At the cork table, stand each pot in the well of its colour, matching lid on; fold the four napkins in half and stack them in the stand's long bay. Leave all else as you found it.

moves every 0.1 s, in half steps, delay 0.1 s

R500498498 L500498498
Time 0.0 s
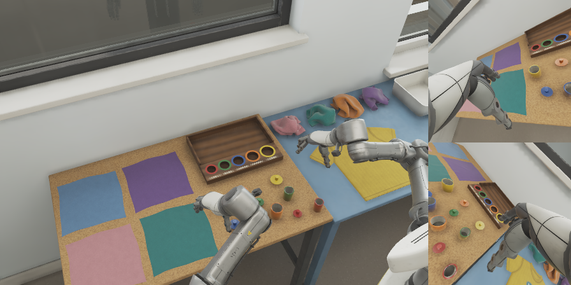C547 R591779497500600500428500569103t509490633i525612635m507613635r489613631e685774492 L499776432500600500572500431104t509510633i525388635m506387635r489387631e483754336

B501500495
B502500484
R502498498 B504500468
B505500454
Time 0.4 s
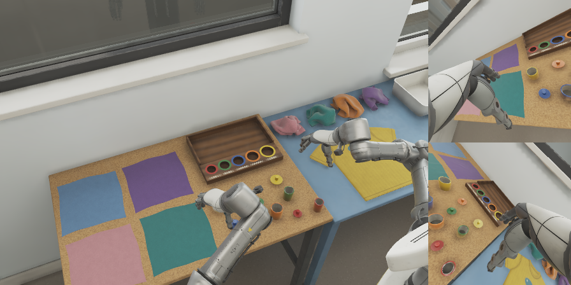C547 R595779499500600500430500571103t509490633i525612635m507613635r489613631e688774491 L501776436500600500570500429104t509510633i525388635m506387635r489387631e482754340

B507500442
B508499434
B509499430
B508499431
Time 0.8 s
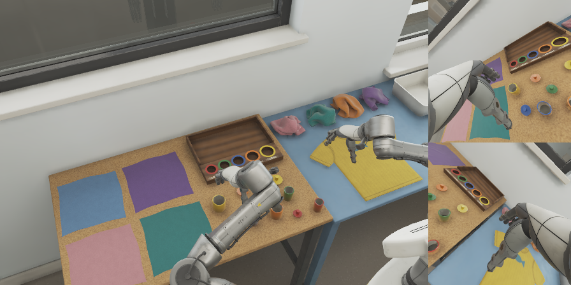C547 R622779505500600500444500583103t509490633i525612635m507613635r489613631e710774482 L519776461500600500556500417104t509510633i525388635m506387635r489387631e482754367

B508500436
L500498494 B507500445
B505500457
B503500472
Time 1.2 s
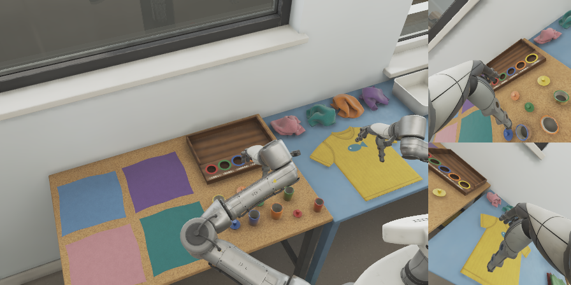C547 R650779507500600500460500591103t509490633i525612635m507613635r489613631e733774467 L540776482500600500540500409104t509510633i525388635m507387635r489387631e487754398

B501500488
hold
hold
hold
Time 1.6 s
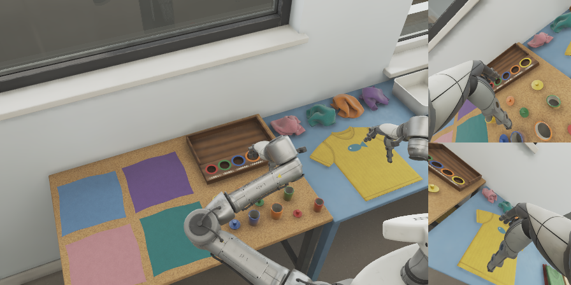C547 R655779507500600500463500593103t509490633i525612635m507613635r489613631e738774462 L544776485500600500537500407104t509510633i525388635m506387635r489387631e489754406

hold
hold
Lr500502500
Lr499521500
Li501500500r499555485
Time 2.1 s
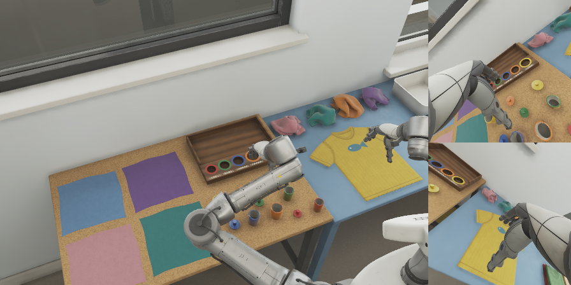C547 R655779507500600500463500593103t509490633i525612635m507613635r489613631e738774463 L544776485500600500537500407104t509510633i525388635m506387635r489387631e489754406

Lr500562458
Lr501542444
Lr502514459
hold
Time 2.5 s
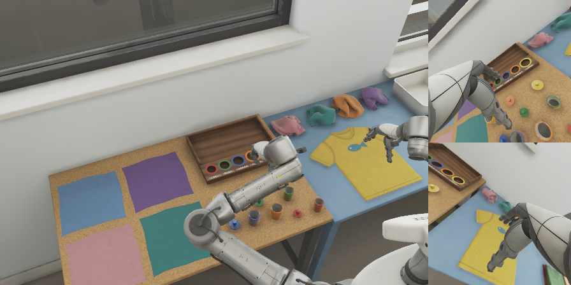C547 R655779507500600500463500593103t509490633i525612635m507613635r489613631e738774463 L544776485500600500537500407104t509510633i526388635m506387635r488455590e489754405

Lr500500495
Lt501496501i500502501m500502500r500500498
L502504492t501493501i500506501m500505500
L506512488t501491500i500509500m500508500
